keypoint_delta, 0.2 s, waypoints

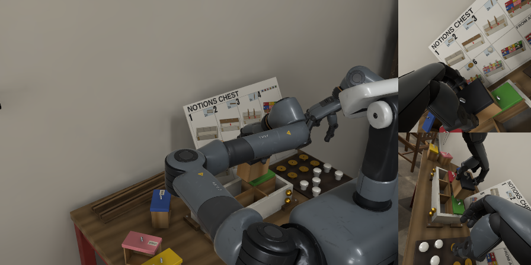R 371 728 1225, -2 100 -1, -100 -2 -7, 43, tips 17 17 124, 26 77 125, 6 77 124, -13 40 67. L 166 741 1156, -7 100 2, 63 6 -77, 52, tips 17 -9 124, 26 -78 125, 6 -78 124, -13 -42 58. Base. Camera 936, 0 50 87, 100 0 0

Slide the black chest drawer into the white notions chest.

R500500500504500500495500499t500499500i500500500m500500500r500500499 L549502496488500514508501491t500493500i500503500m500504499r500501501 B500500500
